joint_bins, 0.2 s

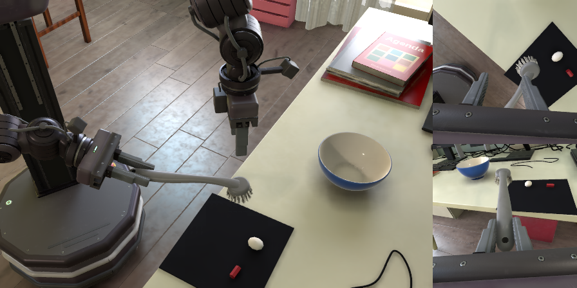R joints 73 14 -122 86 24 -24 -95, 542 166 837, 59 74 -31, 77 -64 -6, 24. L joints 108 35 -126 63 -72 23 6, 613 336 917, 4 0 -100, 93 -37 4, 50. Torso joints 691. Camera 1112 22 1474, -63 34 -70, 47 88 0

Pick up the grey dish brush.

128 129 129 123 126 134 130 0 126 152 132 128 137 113 145 116 128
